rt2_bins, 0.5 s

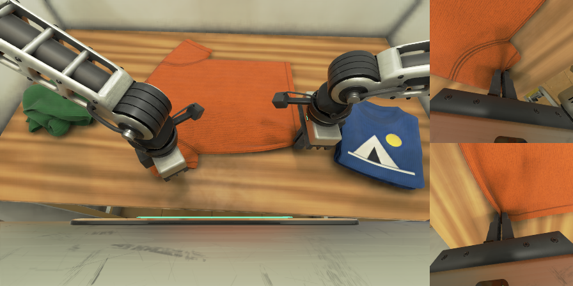R 322 -206 815, -1 0 -100, 100 -4 0, 5. L 261 96 816, 0 0 -100, -87 -50 0, 6. Base. Head 0 63. Camera 103 0 1243, 45 0 -89, 0 -100 0

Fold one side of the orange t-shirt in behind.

0 131 127 141 130 139 128 240 134 128 152 128 134 123 239 128 128 128 128 128
